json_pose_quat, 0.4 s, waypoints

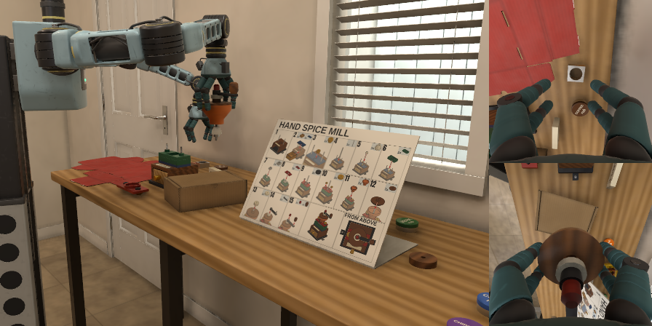R 490 -157 302, 0 0 -100, 92 39 0, 76, tips 19 -45 131, 19 47 131, -19 47 131, -19 -45 131. L 552 335 125, -2 0 -100, 96 28 -2, 56, tips 18 36 130, 19 -36 131, -19 -36 131, -19 36 131. Base. Camera 148 -1403 406, 32 92 -21, 95 -33 1
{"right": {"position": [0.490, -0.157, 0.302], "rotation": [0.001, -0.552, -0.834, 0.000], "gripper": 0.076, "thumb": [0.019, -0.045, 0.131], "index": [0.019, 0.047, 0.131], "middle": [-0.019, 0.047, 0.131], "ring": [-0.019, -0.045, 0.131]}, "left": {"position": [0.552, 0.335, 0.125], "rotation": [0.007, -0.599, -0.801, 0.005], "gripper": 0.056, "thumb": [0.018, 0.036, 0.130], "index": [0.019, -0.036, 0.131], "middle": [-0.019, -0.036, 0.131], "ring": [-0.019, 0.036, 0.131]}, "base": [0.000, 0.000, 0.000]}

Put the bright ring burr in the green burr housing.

{"right": {"position": [0.490, -0.157, 0.303], "gripper": 0.061, "thumb": [0.018, -0.017, 0.128], "index": [0.024, 0.003, 0.122], "middle": [-0.014, 0.005, 0.122], "ring": [-0.014, -0.005, 0.122]}, "left": {"position": [0.563, 0.342, 0.025], "rotation": [0.000, -0.625, -0.781, -0.001]}}
